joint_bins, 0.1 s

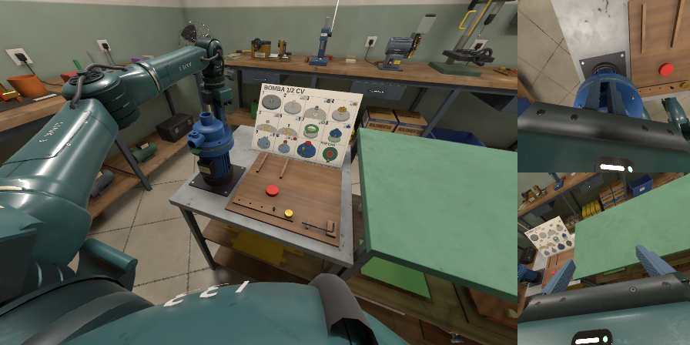R joints 104 120 -36 111 -63 93 10, 214 -502 483, 86 4 -50, -3 -99 -14, 110. L joints 99 37 -92 48 -86 97 -13, 602 357 210, 0 -1 -100, -41 -91 1, 14. Torso joints 321. Base. Head 20 42. Camera 107 29 495, 69 26 -68, 35 -94 0

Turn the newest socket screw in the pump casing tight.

128 128 128 128 128 128 128 255 128 129 128 128 128 128 173 32 128 128 128 128 128 128
